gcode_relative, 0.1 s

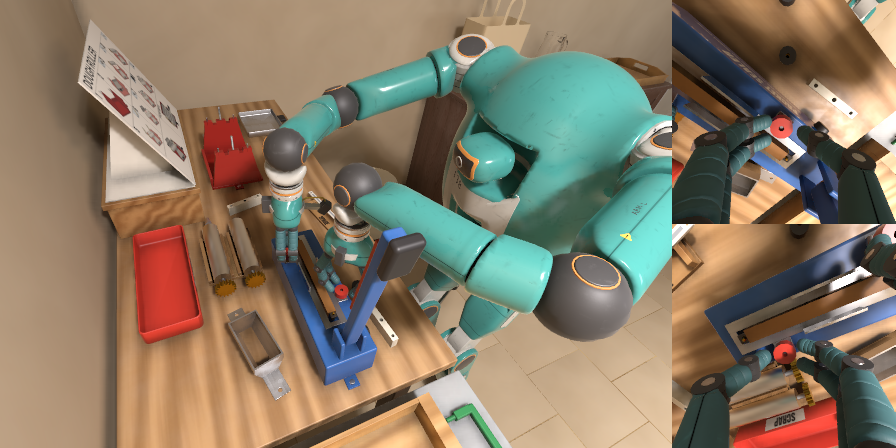R 541 -66 105, 0 0 -100, 35 94 0, 27, tips 0 -23 145, 12 22 147, -12 21 146. L 475 67 105, 1 1 -100, -62 78 0, 27, tips 0 23 146, 12 -21 146, -12 -21 146. Base. Camera 695 435 654, -34 -66 -67, -91 40 7

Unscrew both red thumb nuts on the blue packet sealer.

T1 G91 G1 X0.5 Y0.0 Z-2.0 A0.0 B0.0 C0.0 S25.5
T1 M100 (thumb) 0.0 2.1 0.0
T1 M100 (index) 0.0 -2.6 0.0
T1 M100 (middle) 0.0 -1.8 0.1
T2 G91 G1 X0.5 Y0.2 Z-2.0 A0.0 B0.0 C0.0 S25.1
T2 M100 (thumb) 0.0 -2.2 -0.2
T2 M100 (index) 0.0 2.4 0.0
T2 M100 (middle) 0.0 2.2 0.0
